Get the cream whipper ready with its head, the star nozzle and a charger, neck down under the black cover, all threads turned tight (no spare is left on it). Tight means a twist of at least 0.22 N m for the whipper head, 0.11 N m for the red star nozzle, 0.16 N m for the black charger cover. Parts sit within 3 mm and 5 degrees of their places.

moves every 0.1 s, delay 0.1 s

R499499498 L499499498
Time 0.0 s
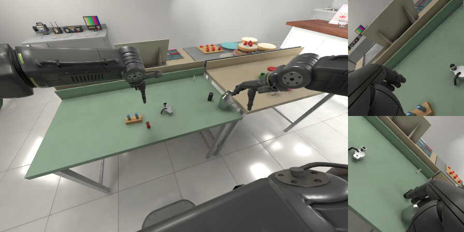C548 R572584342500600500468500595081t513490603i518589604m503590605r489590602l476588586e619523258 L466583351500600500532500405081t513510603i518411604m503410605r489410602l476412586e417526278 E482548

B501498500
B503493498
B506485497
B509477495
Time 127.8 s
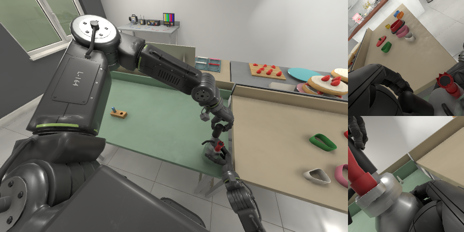C548 R546631309432520571572499569066t513500604i518578605m504579606r490579602l478576591e576625189 L547598316499600500403499525026t512481605i520443606m505443605r492466549l482466544e454539330 E527548

L499500500499557499500t500496499i499503499m501500500l500500501
L500500499499534499500t500498500i500502500m500501500
L500500499500505499500t500501500i500501500m499501500r500501500l500501500
L499500500500472500500t500502500i500500499m499500500l500500499
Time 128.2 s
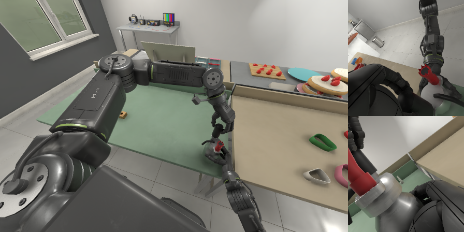C548 R546631309432520571572499569066t514500604i518578605m504579606r490579602l478576591e575625189 L546598317500600499432500573027t513481605i520441606m505441605r492465549l482466545e458549332 E527548

L498500501501448500500t500503500i500499500m500499500e476468496
L498500500500438500500t500503500i500498500m500498500
L499498499500438499500t500505500i500495500m500496500
L499499498500440499500t500503500i499495500m500496500r500500503l501501503e500466492
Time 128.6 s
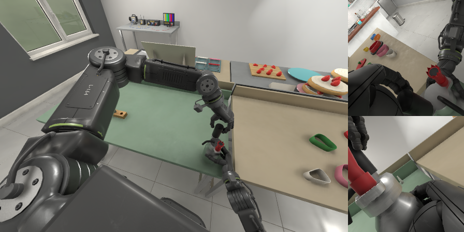C548 R546631308432520571572499570066t513500604i518578605m504579606r490579602l478576591e576625189 L546599317499600500403498525032t512484605i521439606m505440605r492466549l481466544e452537330 E527548

Ri499469497r501492501l501498501 L500499498500437499500t500501500i499497500
L501499499500432499500r500501503
L502498500501429498500i500501500r500500502l500500501e540488495
L502497500501432498500t500494500i500505500m500505500r500500504l500500504e551476487
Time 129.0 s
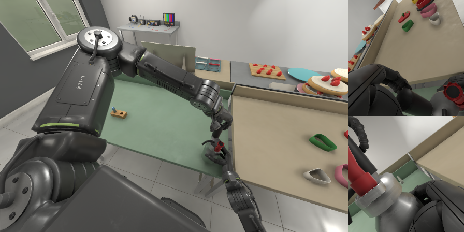C548 R546631309432520571572499569066t514500604i518578605m504579606r490579603l478576591e576625189 L546599317498600499413498451038t512486605i520435606m505436605r492467552l482467546e459531328 E527548

L501498500502440499500t500489500i500511500m500510500e555465478
L500499499502454500500t500496499i500503499m500502499e546469478
Lt502484496i499507498m500506498r500499499l500500499
L500500500500493501500t505468487i498513495m500512494r500500497
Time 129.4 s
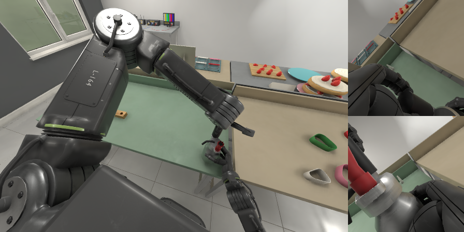C548 R546631309432520571572499569066t514500604i518578605m504579606r491579603l479576591e575625189 L546598317501600500462500408028t511482605i520441605m505441605r492467556l482467550e474522322 E527548

L500500501500510501500t507457477i497521492m499520491l501500498
Rr500493500 L499499501500523500500t507459478i497521492r500500498l501499498
L499499500500537500500t507459477i497524491m500521490r500500498e469502508
L499499500500547500500r500500498l500500498
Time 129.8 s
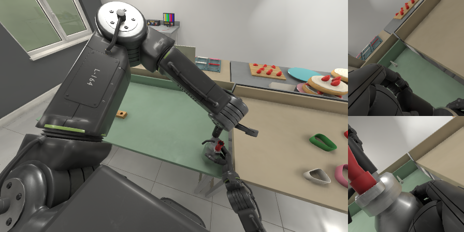C548 R546631309432520571572500569066t515500604i518578605m504579606r490579603l479576591e576625189 L546598317500600500451500413023t513478604i518441605m502444604r492466553l482466547e469522324 E527548

L499499500500553500500t504459477r500500498l500500498
L499500500500553500500r500500498e466504505
L499500500500550500500
L500500500499547500500t501459477r500500498l500500498
